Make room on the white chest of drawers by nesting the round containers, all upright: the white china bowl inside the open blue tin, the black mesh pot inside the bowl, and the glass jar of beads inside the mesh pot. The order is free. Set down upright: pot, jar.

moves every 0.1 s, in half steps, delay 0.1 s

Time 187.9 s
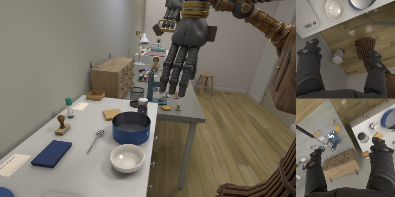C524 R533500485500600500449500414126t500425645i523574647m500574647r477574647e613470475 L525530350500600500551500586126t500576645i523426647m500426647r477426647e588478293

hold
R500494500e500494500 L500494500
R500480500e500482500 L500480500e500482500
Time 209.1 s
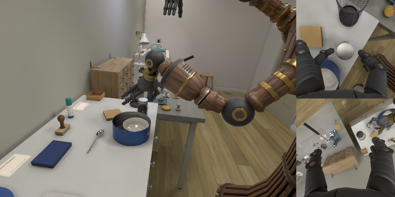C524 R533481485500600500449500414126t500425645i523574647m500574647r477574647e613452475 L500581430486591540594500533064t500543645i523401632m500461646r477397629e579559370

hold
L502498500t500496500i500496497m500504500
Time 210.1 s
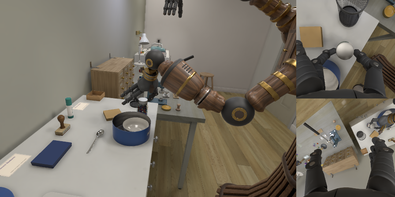C524 R533481485500600500449500414126t500425645i523574647m500574647r477574647e613451475 L500581430486591540594500533042t500530645i523398630m500470646r477398630e579559370

L500486498t500482495i500506505m500527491r500506505
L500472498i500506505r500506505
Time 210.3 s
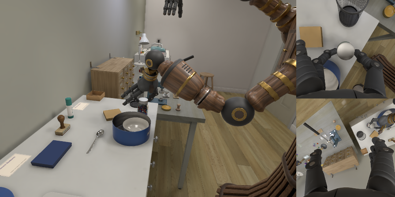C524 R533481485500600500449500414126t500425645i523574647m500574647r477574647e613451475 L500581430486591540594500533040t500530645i523402633m500472646r477402633e579559370

L502454498i500507505r500507505
L502436500i500507504r500507504
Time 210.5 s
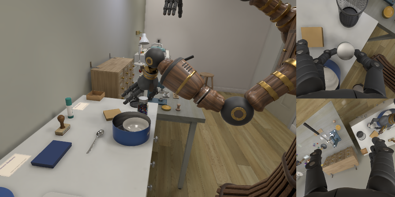C524 R533481485500600500449500414126t500425645i523574647m500574647r477574647e613451475 L500578430486591540594500533040t500530645i523406636m500472646r477406636e578559370

L497420506500506500500
L499412514500512498500i500506503r500505503
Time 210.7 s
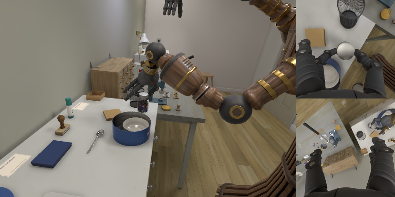C524 R532481485500600500449500414126t500425645i523574647m500574647r477574647e613451475 L500572430486591540594500533040t500530645i523411639m500472646r477411640e576557370

L494414525500522500500i500507504r500507504
L486426539500530500500
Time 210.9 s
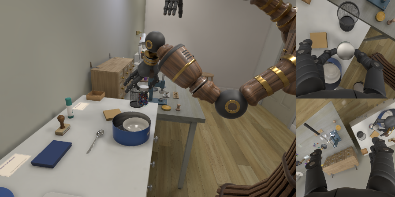C524 R533481485500600500449500414126t500425645i523574647m500574647r477574647e614450475 L500562432488591540596500529040t500530645i523413641m500472646r477413641e572553373

R498502502 L478448556500532500500i500506503
L475466570500534500500
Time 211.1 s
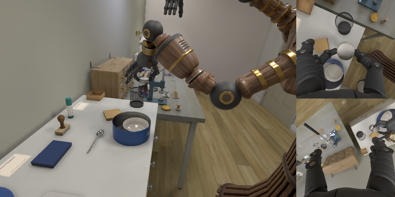C524 R533481485500600500449500414126t500425645i523574647m500574647r477574647e613453476 L498554436492591542598500518040t500530645i523418643m500472646r477418643e567547378

L476482578500534500500r500502501
R504498498 L478492578500532500500
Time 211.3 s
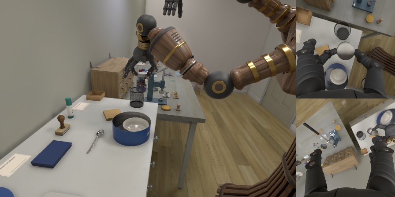C524 R532482485500600500449500414126t500425645i523574647m500574647r477574647e613453476 L495551444498591542600500505040t500530645i523421645m500472646r477419644e564540386

L481502572500526500500
L482506561502520502500
